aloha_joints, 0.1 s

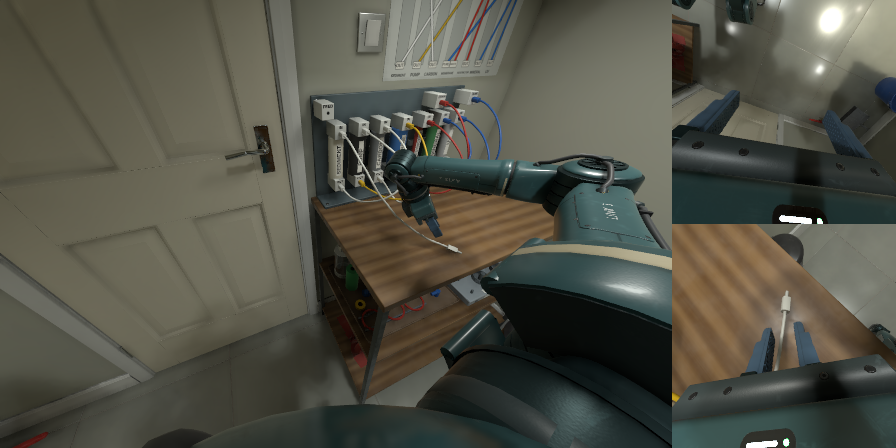R joints 89 78 -97 98 -109 113 150, 341 -535 76, -38 -44 -81, -74 67 -1, 27. L joints 152 89 -126 125 -73 110 -142, 301 378 210, 0 -1 -100, 1 100 -1, 110. Torso joints 317. Base. Head -34 38. Camera 101 -48 457, 65 -44 -61, -56 -83 0
[2.651, 1.550, -2.192, 2.178, -1.277, 1.928, -2.473, 1.00, 1.554, 1.355, -1.699, 1.707, -1.900, 1.973, 2.620, 0.24, 0.317, 0.000, 0.000, 0.000, -0.591, 0.662]

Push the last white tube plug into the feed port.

[2.651, 1.550, -2.192, 2.178, -1.277, 1.928, -2.473, 1.00, 1.525, 1.377, -1.707, 1.699, -1.892, 1.946, 2.656, 0.24, 0.317, 0.000, 0.000, 0.000, -0.591, 0.662]
